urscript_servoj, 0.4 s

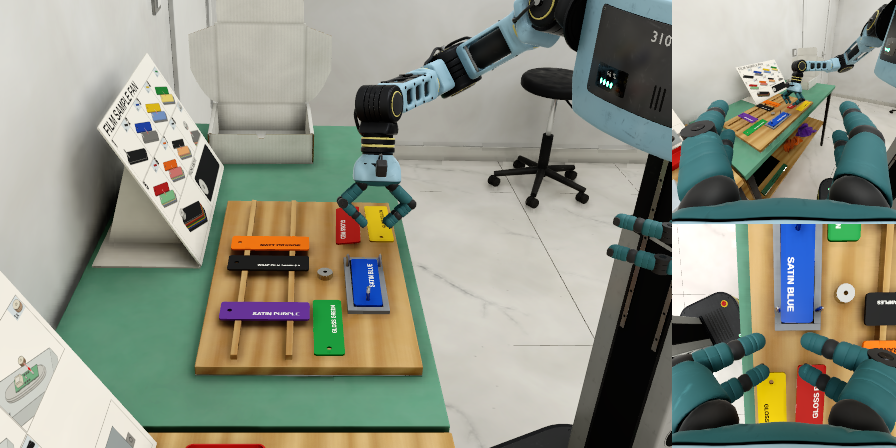R joints 14 52 -28 113 63 -77 59, 438 -210 73, 16 34 -93, 91 -41 1, 30, tips 19 -24 112, 19 23 112, -19 23 111, -19 -23 112. L joints 5 118 -46 115 26 74 130, 354 279 315, 23 -97 -7, -97 -22 -7, 112, tips 19 66 131, 19 -66 131, -19 -66 131, -19 66 131. Torso joints 802. Base. Camera 1024 788 719, -40 -78 -48, -90 44 3
servoj([0.2479, 0.9007, -0.4860, 1.9733, 1.1002, -1.3405, 1.0227]) # right
rq_move(186) # right
set_thumb([0.019, -0.024, 0.112]) # right
set_index([0.019, 0.023, 0.112]) # right
set_middle([-0.019, 0.023, 0.111]) # right
set_ring([-0.019, -0.023, 0.112]) # right
servoj([0.0947, 2.0535, -0.7964, 2.0080, 0.4500, 1.2849, 2.2654]) # left
rq_move(0) # left
set_thumb([0.019, 0.066, 0.131]) # left
set_index([0.019, -0.066, 0.131]) # left
set_middle([-0.019, -0.066, 0.131]) # left
set_ring([-0.019, 0.066, 0.131]) # left
set_torso([0.802])
set_base([0.000, 0.000, 0.0000])

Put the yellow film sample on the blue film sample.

servoj([0.1676, 1.0878, -0.5287, 2.0349, 1.0091, -1.4905, 1.0671]) # right
rq_move(168) # right
set_thumb([0.019, -0.028, 0.112]) # right
set_index([0.019, 0.028, 0.112]) # right
set_middle([-0.019, 0.028, 0.111]) # right
set_ring([-0.019, -0.028, 0.112]) # right
servoj([0.0936, 2.0523, -0.7943, 2.0068, 0.4496, 1.2833, 2.2671]) # left
